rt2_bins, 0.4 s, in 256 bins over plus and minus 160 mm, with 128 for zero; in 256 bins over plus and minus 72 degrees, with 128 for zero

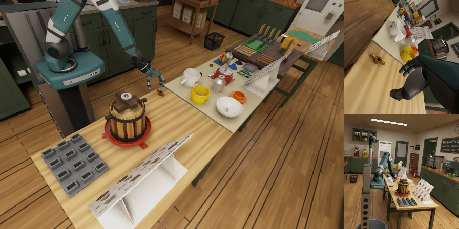R 394 364 912, 25 -10 -96, 39 92 1, 54, tips 15 12 124, 21 82 126, 4 82 125. Base. Camera 989 -292 1585, -39 59 -71, 75 65 13

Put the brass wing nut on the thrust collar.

0 109 186 88 123 120 150 110 128 128 128 128 128 128 128 128 128 128 128 128
